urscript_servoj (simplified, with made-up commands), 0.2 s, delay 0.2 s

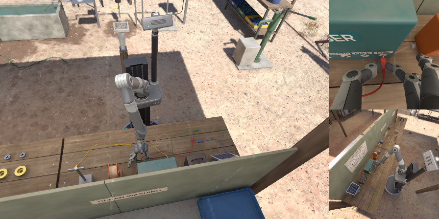R joints 41 37 28 129 -155 26 -142, 607 -151 65, 57 -16 -81, -23 -97 3, 9, tips 0 -19 176, 30 94 177, 0 13 178, -30 94 177. Torso joints 844. Camera 1230 -258 1554, -57 24 -79, 32 94 6
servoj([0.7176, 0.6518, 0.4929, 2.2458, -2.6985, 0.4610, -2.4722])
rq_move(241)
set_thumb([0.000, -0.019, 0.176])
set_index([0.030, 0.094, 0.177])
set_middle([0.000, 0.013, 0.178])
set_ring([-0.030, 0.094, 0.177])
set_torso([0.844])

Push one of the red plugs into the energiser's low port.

servoj([0.6748, 0.6754, 0.4603, 2.1793, -2.6546, 0.4298, -2.4923])
rq_move(255)
set_thumb([0.000, 0.010, 0.160])
set_middle([0.000, -0.030, 0.151])
